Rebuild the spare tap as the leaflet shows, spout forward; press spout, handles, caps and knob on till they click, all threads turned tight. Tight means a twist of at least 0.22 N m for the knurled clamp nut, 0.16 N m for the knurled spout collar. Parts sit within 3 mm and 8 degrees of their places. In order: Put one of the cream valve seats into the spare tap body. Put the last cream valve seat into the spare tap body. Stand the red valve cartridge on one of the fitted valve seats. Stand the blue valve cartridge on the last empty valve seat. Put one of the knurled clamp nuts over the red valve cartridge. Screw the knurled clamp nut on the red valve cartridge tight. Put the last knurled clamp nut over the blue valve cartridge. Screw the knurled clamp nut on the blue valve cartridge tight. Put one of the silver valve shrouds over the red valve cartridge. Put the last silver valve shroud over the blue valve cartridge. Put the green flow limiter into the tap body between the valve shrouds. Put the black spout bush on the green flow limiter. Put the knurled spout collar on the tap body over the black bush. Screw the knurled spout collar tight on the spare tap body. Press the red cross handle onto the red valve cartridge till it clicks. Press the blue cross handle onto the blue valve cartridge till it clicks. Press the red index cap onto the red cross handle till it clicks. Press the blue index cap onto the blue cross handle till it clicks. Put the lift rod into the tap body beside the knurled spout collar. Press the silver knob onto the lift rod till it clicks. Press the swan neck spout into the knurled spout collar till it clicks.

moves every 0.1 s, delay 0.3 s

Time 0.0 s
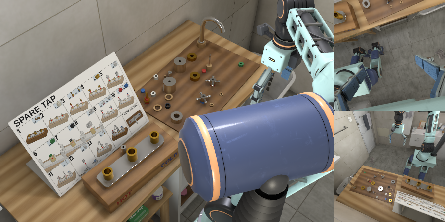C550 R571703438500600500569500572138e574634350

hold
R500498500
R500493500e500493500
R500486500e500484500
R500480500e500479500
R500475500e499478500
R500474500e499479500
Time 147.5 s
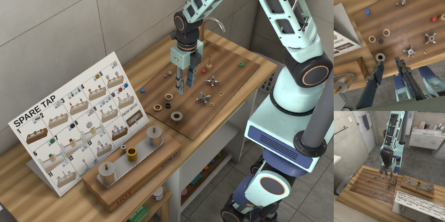C550 R516747488499600499572501570037e550607445

R538510540
R538510539
R538510539
R538510539
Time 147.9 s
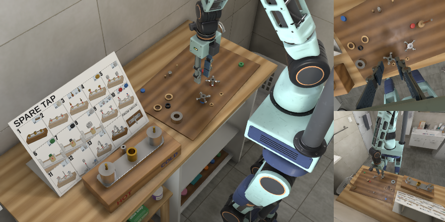C550 R533751506500600499572501570037e550608458

R538509539
R538509539e507511535
R538510539e508512535
R537510539e510513535
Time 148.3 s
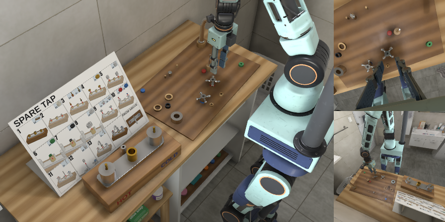C550 R549756523500600499572500570037e552611475

R537511538e512515534
R535513535e512516533
R527516528e510517530
R518519519e508516525
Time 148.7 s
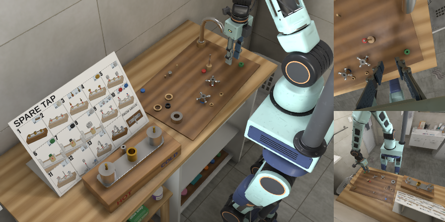C550 R564760538500600499572501570037e556616491

R509518510e504512516
R503513503e502508509
R500506500e500503503
hold
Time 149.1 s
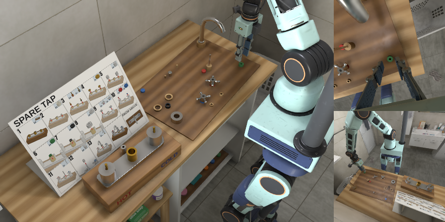C550 R577768551500600499572501570037e560624505

hold
hold
R499509499
R499517498
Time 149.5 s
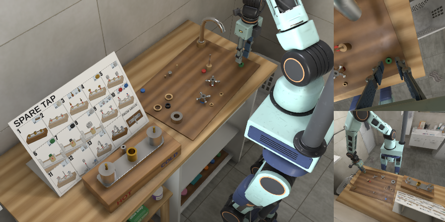C550 R577770551500600500572500570037e561626507

R499516498
R500510499
R500505500
hold
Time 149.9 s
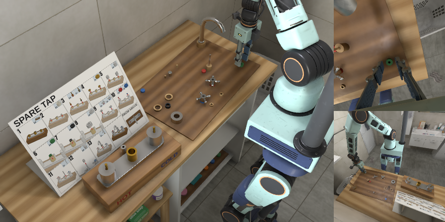C550 R577775551500600500572500570037e561628509

hold
R500500499500500500473
hold
R500500500
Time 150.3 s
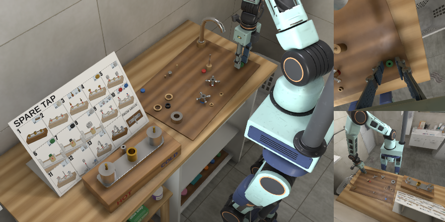C550 R577777550500600500572500570037e561630511

hold
hold
hold
hold
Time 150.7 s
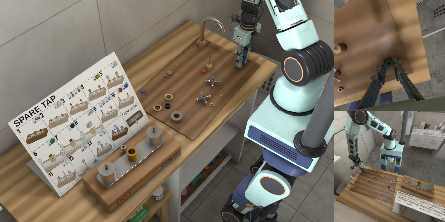C550 R577777550500600500572500570020e561630511

hold
R498488498
R493477493
R482475481
R471478470
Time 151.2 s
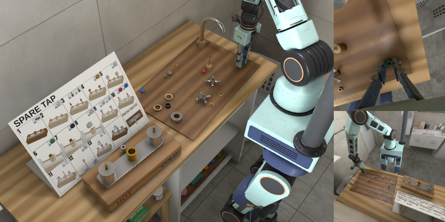C550 R577777550500600500572500570019e561630511

R465483465e482482463
R463488463e481486464
R462490462e483487464
R462490462e486488464
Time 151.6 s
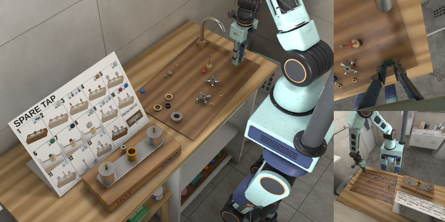C550 R569767543500600500572500570019e558621499

R462490462e488490464
R463490462e490491464
R463490461e492492463
R463490462e494494463
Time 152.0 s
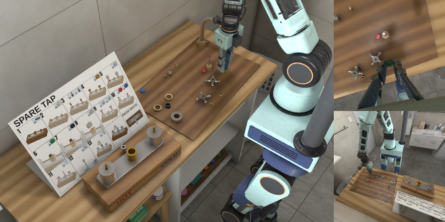C550 R553762526501600501572499570019e550615483

R463491462e495496463
R463490462e496497464
R463490462e498497466
R462490462e498499468
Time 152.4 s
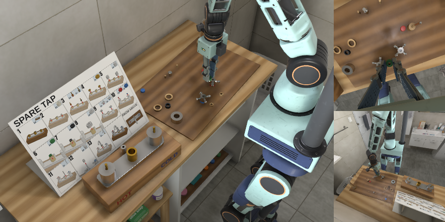C550 R536757509500600500572499570019e547611466

R463490463e499500470
R463490463e499501471
R463490462e499503472
R463490462e499504474
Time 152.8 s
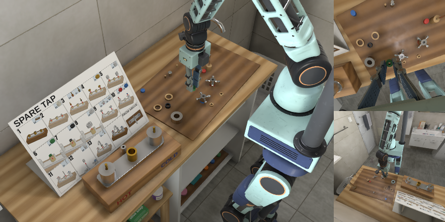C550 R522753494501600501572499570019e545610450

R463490462e499505476
R464490462e498506478
R464490461e498507479
R465490460e497508479
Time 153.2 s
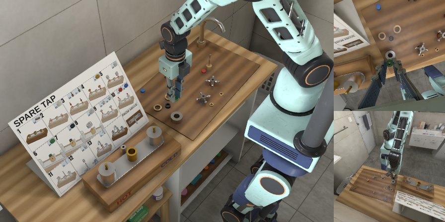C550 R503748476500600501572499570019e545611436

R467490459e497509479
R469490458
R471490456
R475491454
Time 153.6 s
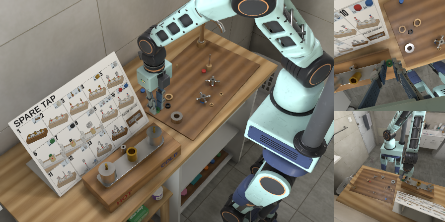C550 R487744458500600501572499570019e544615426

R479497453
R484504456
R489516469e493515483
R494524483
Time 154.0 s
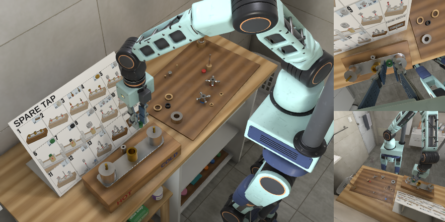C550 R475740439500600500572500570019e543619417

R497522494
R499514499
R501506500
hold
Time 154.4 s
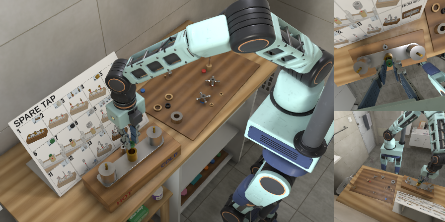C550 R470744425500600501572499570019e540625410

hold
R500502501
R500504500
R500504500
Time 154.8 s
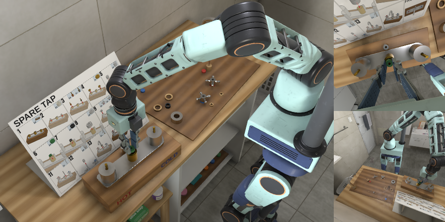C550 R469749424500600500572500570019e538627410

R500504500
R500504500
R500504500
hold
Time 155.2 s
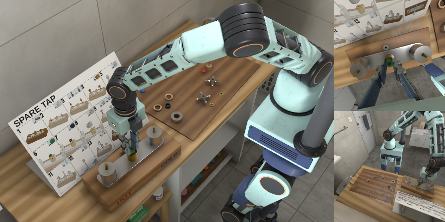C550 R469751424500600500572500570019e538627410

R500501500
hold
hold
R500500500500500500514
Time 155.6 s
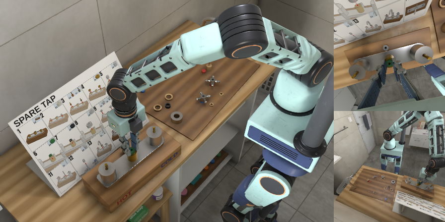C550 R469752424500600500572500570019e537628410

hold
hold
hold
hold
hold
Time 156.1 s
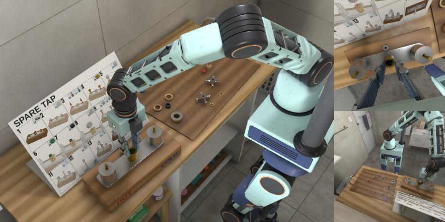C550 R469752424500600500572500570033e537628410

R500494500
R501483502
R502477512500503500500
R504478529500509500500
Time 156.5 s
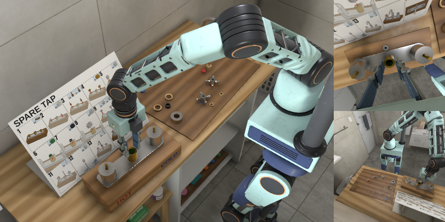C550 R469752424500600500572500570033e537628410

R506488542500517499503
R507501547500526499500e494501510
R508511547500532500500e489507507
R509515546500534500500
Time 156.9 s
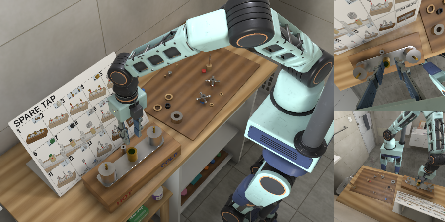C550 R471743433500600500578500562033e540623413

R512516547500535500500
R515516545500535500500
R519516543501534500500
R523516543501534500500e488509509
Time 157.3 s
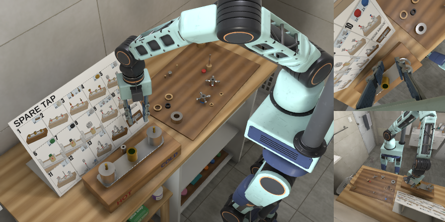C550 R474747451500600500597500525036e536625418

R525516540500534500500
R527516539500535500500
R528517537500530500500
R527518535501523500500
